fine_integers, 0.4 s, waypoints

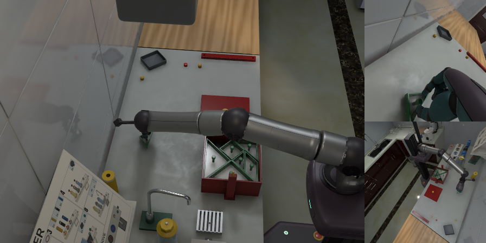R 742 -269 50, 0 0 -100, 11 -99 0, 10, tips 15 29 124, 15 65 126, 6 43 74, -10 41 66, -21 39 60. Base. Camera 482 761 1363, 7 -64 -76, -99 -10 0
74192,-26893,4993,-31343,-1807,-20,1008,1510,2921,12431,1544,6516,12577,581,4341,7389,-969,4055,6577,-2140,3900,5954,0,0,0

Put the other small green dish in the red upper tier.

74215,-26926,3645,-31344,-1794,-36,0,1518,3638,12438,1648,5626,12599,569,4354,7414,-978,4043,6567,-2085,3916,5914,-3,-22,1
